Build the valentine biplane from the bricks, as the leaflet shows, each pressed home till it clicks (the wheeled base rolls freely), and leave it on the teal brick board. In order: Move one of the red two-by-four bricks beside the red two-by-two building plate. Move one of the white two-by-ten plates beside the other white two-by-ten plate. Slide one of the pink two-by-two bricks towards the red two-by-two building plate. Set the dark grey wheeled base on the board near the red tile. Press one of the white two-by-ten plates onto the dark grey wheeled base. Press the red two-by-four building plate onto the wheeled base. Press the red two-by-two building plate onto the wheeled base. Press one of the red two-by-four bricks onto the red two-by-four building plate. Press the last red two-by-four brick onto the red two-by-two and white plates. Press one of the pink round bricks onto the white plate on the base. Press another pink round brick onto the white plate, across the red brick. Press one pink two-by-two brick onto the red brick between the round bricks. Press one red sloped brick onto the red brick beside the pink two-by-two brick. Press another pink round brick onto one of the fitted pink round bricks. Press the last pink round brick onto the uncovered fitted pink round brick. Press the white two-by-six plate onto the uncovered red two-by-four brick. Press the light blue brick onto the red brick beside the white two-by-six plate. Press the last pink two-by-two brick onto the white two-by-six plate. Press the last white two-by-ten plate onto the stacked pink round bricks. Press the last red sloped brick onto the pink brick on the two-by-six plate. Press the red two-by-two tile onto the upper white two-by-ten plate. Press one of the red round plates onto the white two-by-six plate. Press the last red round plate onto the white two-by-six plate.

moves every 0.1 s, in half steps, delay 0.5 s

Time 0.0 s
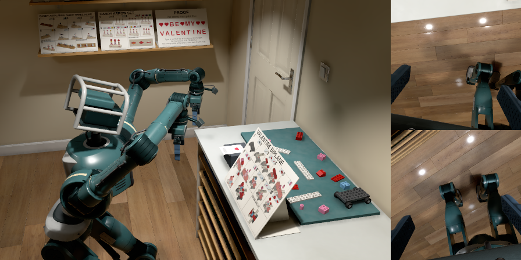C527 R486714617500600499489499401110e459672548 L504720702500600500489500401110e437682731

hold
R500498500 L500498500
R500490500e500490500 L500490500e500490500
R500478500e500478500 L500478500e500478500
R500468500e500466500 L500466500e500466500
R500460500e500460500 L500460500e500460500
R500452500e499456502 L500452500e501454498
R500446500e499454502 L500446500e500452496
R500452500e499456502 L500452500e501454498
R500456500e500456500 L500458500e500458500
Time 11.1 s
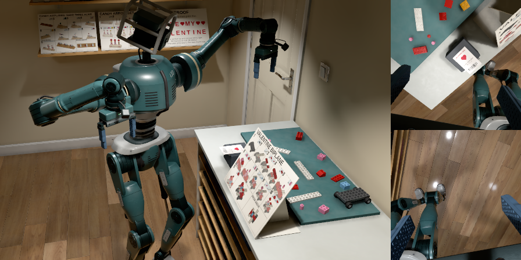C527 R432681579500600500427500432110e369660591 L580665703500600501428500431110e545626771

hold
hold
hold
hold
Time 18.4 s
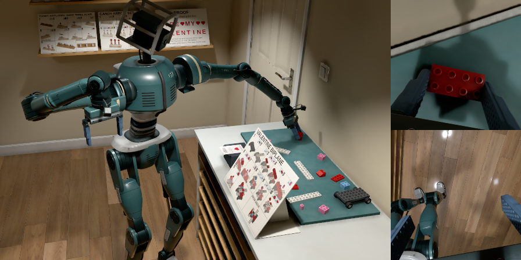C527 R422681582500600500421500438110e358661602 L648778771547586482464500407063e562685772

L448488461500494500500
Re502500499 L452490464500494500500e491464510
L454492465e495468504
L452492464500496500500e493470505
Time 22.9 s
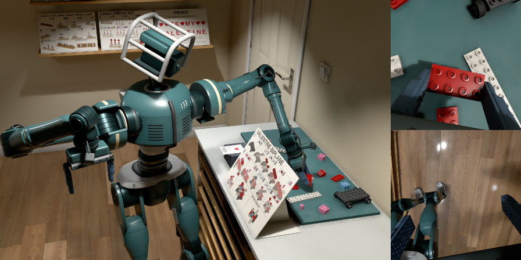C527 R426681511500600500415500448110e364661538 L629767647547587484468500405063e578663699

L501514502500502500500
L500508500
hold
hold
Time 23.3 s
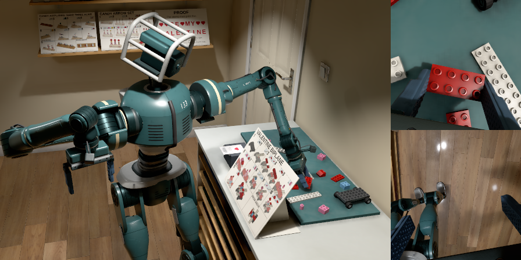C527 R426681511500600500415500448110e364661538 L630774651546587480461500408063e579665698

hold
L500500500500500500513
hold
hold
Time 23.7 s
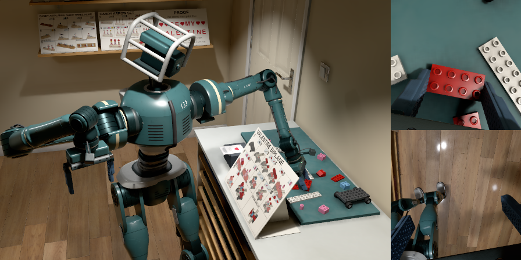C527 R426681511500600500415500448110e364661538 L630777652545587479459500409063e580667697

hold
L498486501500500500474
L496464502
L496436511502498499500
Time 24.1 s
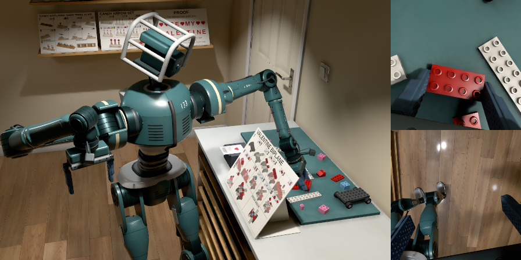C527 R426681511500600500415500448110e364661538 L630778652545587479459500409068e580667697

L499416525500496500500
L515422548500484500500
L537452576500464500500
L553484596500448500500
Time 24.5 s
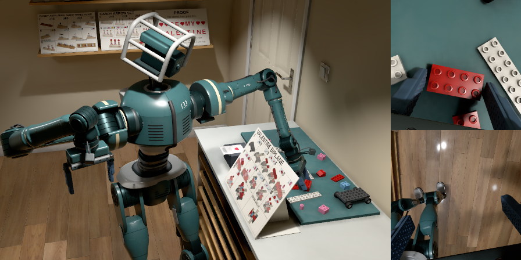C527 R426681511500600500415500448110e364661538 L630776652545587479459500409067e579667697

L559506605500438500500
L560516606500434500500
L559520605500434500500
L558520605500432500500
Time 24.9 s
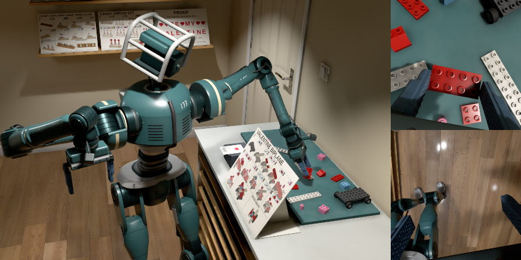C527 R425681511500600500415500448110e364661538 L631760659547587483467500406062e574654701

L557520604500432500500
L553518596500436500500
L549518592500438500500
L539520572500452500500
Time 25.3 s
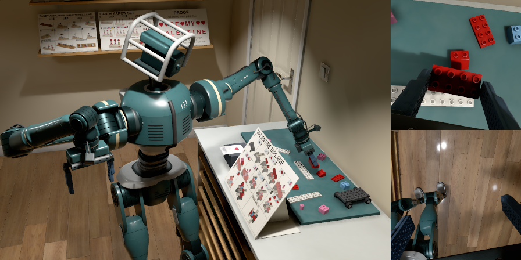C527 R426681511500600500415500448110e364661538 L644761681550587506511500401062e574654700

L525520548500470500500
L514516524502486499500
L507508510
L501504502
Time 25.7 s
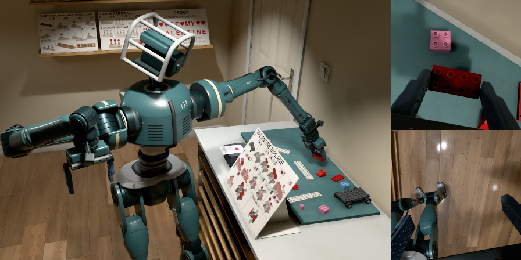C527 R426681511500600500415500448110e364661538 L656765702541587528556499417062e580663696

hold
hold
L497484493
L489468483499504503500
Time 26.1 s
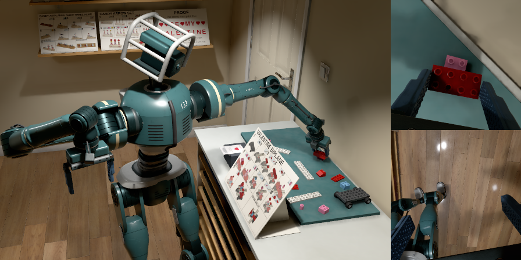C527 R426681511500600500415500448110e364661538 L661768712535586536572499431062e583673692

L476466456501518502500
L462480425500534500500
L455494406500548500500
L453502403500560500500
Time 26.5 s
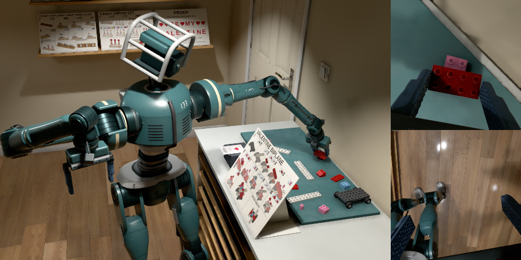C527 R426681511500600500415500448110e364661538 L661768712535586536572500430062e583673692

L452506401500566500500
L449508400500566500500
L449508400500566500500e488492512
L449508400498566501500
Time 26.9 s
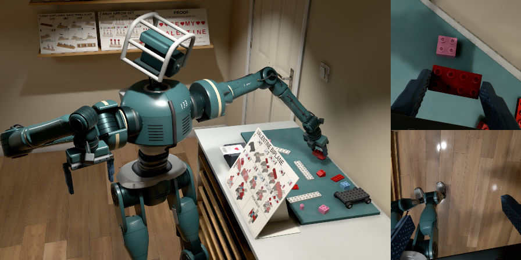C527 R426681511500600500415500448110e364661538 L655763700541586530559500419062e580664696

L449508400498566501500
L449514405500562500500
L455524415500550500500
L463532433500534500500
